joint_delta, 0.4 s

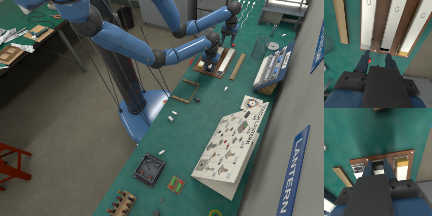R joints -51 33 63 0 -94 142, 420 213 31, 1 1 -100, -100 1 -1, 32. L joints 32 14 98 0 -112 -123, 444 447 71, 0 0 -100, -100 0 0, 48. Torso joints 600. Base. Camera 670 -611 908, -36 42 -83, 86 49 -12

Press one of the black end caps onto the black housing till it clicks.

R501500461500527500490 L500505493500500500500 T498 B500500500
